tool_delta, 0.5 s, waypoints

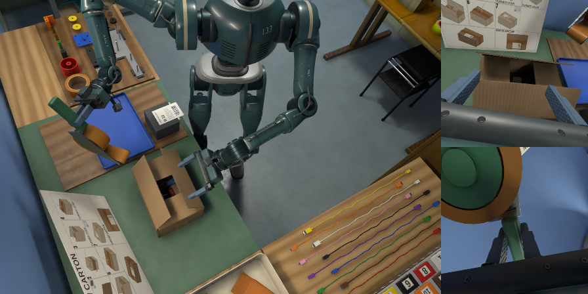R -354 907 569, -35 0 -94, 78 -55 -29, 22. L -3 1047 450, -75 61 -26, -33 0 94, 110. Base. Camera 1268, 9 87 49, 99 -11 0

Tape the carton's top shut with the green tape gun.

R500501499500500500478 L500500499 B520532461
